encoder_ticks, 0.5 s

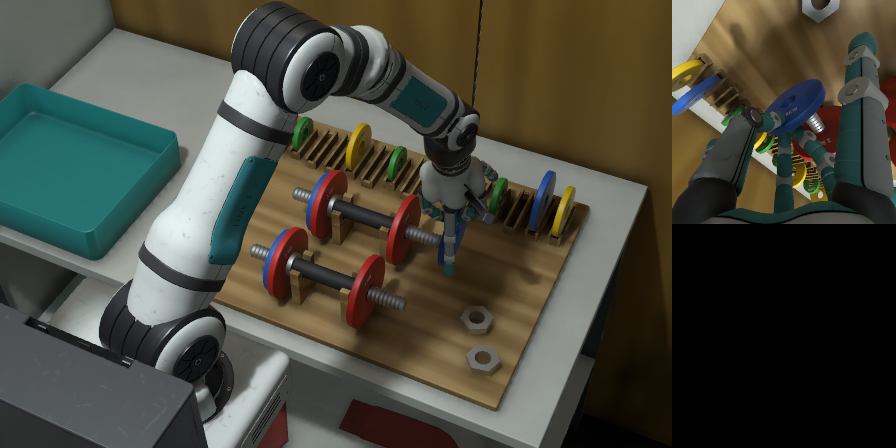R joints 17 34 105 8 29 -114, 617 -158 147, 22 0 -98, 0 100 0, 7, tips 0 -11 146, 100 -32 140, 6 10 146, -6 10 146, -92 -30 144. Torso joints 737. Base. Camera -482 -537 1354, 60 33 -73, 45 -89 -3
2247,2437,3241,2136,2378,755,7,0,-11,146,100,-32,140,6,10,146,-6,10,146,-92,-30,144,737,0,0,2048

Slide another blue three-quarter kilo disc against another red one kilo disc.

2250,2439,3268,2142,2354,745,11,0,15,126,100,-32,140,-6,-11,129,6,-11,129,-90,-29,145,737,0,0,2048
